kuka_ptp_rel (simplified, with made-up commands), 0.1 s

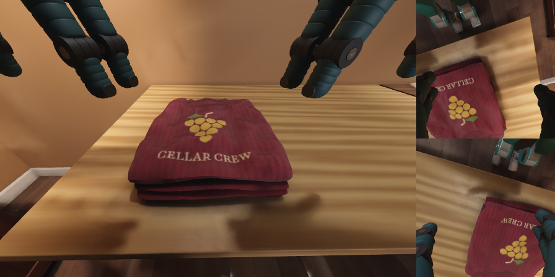R joints 103 67 -79 129 -76 83 154, 333 -145 222, 0 0 -100, -33 94 0, 126, tips 0 -75 146, 12 74 146, -12 74 146. L joints 84 61 -54 129 -81 99 157, 331 142 223, 0 -1 -100, 34 94 -1, 126, tips 0 75 145, 12 -74 147, -12 -74 146. Torso joints 481. Base. Head 0 38. Camera 194 0 248, 79 0 -62, 0 -100 0

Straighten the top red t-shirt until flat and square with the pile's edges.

END
